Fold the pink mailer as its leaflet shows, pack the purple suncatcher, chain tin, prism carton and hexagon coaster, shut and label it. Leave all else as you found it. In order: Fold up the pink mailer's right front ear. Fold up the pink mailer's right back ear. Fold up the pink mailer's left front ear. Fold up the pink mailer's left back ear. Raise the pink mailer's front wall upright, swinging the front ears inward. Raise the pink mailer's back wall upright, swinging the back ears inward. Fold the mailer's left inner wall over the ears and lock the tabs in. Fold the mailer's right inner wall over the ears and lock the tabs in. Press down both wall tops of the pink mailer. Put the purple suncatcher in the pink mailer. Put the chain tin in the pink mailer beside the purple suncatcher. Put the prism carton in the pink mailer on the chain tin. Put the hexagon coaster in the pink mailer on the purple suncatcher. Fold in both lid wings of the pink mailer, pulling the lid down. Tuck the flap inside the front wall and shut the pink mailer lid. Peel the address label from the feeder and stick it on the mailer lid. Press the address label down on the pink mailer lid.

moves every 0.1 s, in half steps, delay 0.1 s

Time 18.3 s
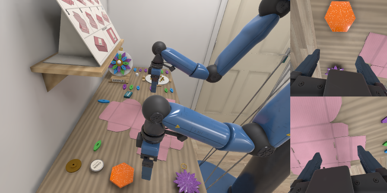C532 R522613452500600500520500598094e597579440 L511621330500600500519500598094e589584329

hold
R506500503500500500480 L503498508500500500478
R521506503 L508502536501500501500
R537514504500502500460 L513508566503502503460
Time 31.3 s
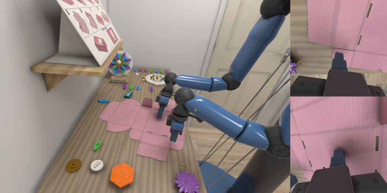C532 R530646421480592465520538590000e620587435 L542637369499600499526501597000e611588330

hold
hold
hold
hold
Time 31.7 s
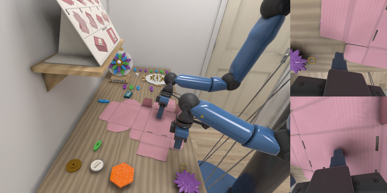C532 R530646421480592465520538590000e620587435 L545638363499600497526503596000e614588328

L497500500
L497516500500498500500
L499546501499496501500
L499556501
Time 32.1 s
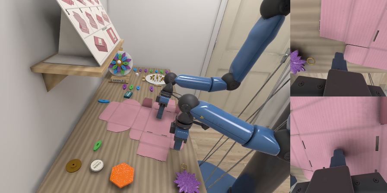C532 R530646421480592465520538590000e620587435 L545640363499600497525503597000e615588328

L497540503
L496518504
L496506507
L499506513
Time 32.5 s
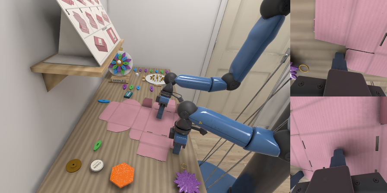C532 R530646421480592466520538590000e620587435 L545647363499600496524504597000e615588327

L500506518
L500504518
R507536495 L499500513
L498496511510500498500
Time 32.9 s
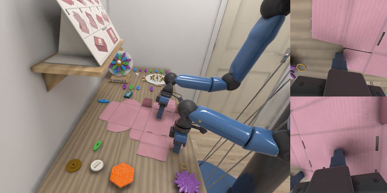C532 R530646421480592466520538590000e620587435 L545647365499600495524505597000e615588328

L498494511520500496500
L498490511528500493500
L498484514532500491500
L499482516534500493500
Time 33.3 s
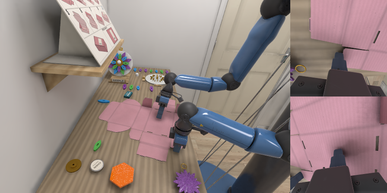C532 R530646421480592466520538590000e620587435 L546645365502600509524491597000e616588327

L500478518535500491500
L502476528532500491500
L505472539525502493500
L507474552517502496500
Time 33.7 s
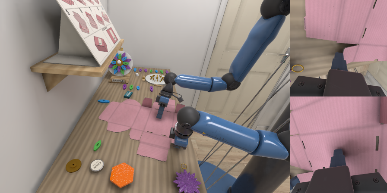C532 R530646421480592466520538590000e620587435 L547638369508594532523467591000e618588327

L509484556
L507486555497500500500
L509492553487500502500
L509504553483500504500
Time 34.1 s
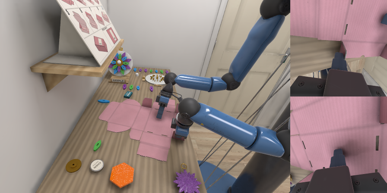C532 R530646421480592465520538590000e620587435 L550635381507595530523469592000e615588327

L508516551480500504500
L505524545479500505500
L505532537480500504500
L503534527483500504500
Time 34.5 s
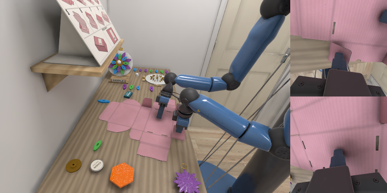C532 R530646421480592465520538590000e620587435 L552639390504598517524483595000e612588330

L501534517487500502500
L496526510492500500500
L496514504
L480498504
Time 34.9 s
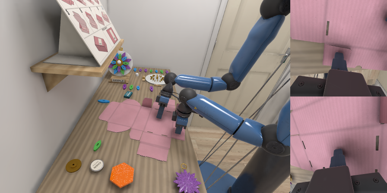C532 R530646421480592465520538590000e620587435 L552645393502600508524492597000e609588333

L452484511500500500500
L428476511497500500500
L418474502494500500500
L413478486494500500500
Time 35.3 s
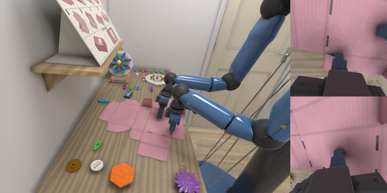C532 R530646421480592465520538590000e620587435 L542641394501600507524493597000e603587338

L410486465493500502500
L408490453492500503500
L407494451493500502500
L406498456493500502500
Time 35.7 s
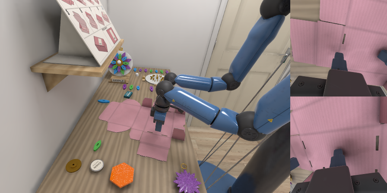C532 R530646421480592465520538590000e620587435 L523637387500600502524498597000e591584343

L402502460493500502500
L402504463494500500500
L402506463496500502500
L423506472
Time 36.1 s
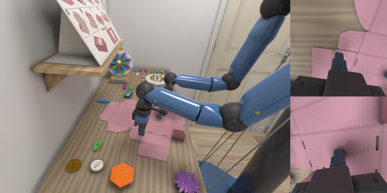C532 R530646421480592465520538590000e620587435 L500637377499600497524503597000e573576346

L463504488
L490504499
hold
hold
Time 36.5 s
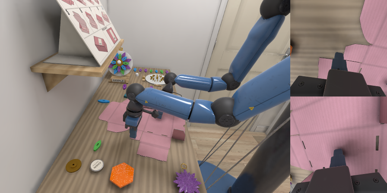C532 R530646421480592465520538590000e620587435 L495638375499600497524503597000e569574346

L496504502499500499500
L494508500
L496534502499498499500
L499558501
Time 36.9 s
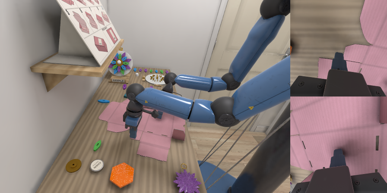C532 R530646421480592465520538590000e620587435 L495639375499600496524504597000e569574347

L499550501
L497530503
L497514506
L498508509
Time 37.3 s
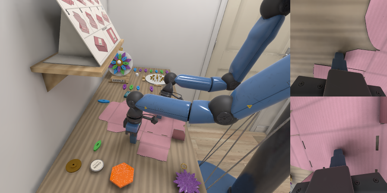C532 R530646421480592466520538590000e620587435 L496647375499600496524504597000e568573348

L499508516
L500508521
L501506517
L499502510504500498500
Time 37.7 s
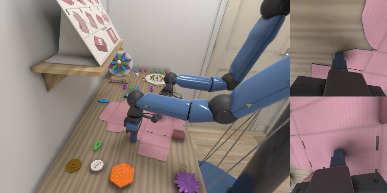C532 R530646421480592466520538590000e620587435 L496647377499600495523505597000e568572349

L499498510514500496500
L499494510524500494500
L499488513529500491500
L499486516532500491500
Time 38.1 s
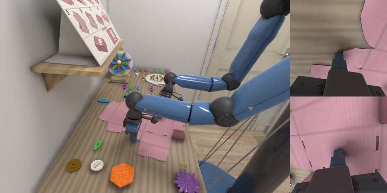C532 R530646421480592466520538590000e620587435 L496646377502600506523494597000e568573346

L500482518534500493500
L501478523534502493500
L505476534528502493500
L507476546521500495500
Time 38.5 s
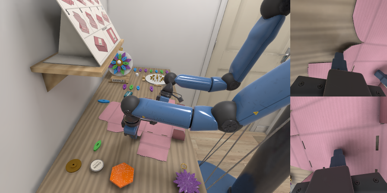C532 R530646421480592466520538590000e620587435 L496641379507596528522471593000e568574341

L512482559
L510486558
L509490553493500502500
L509498553485500502500
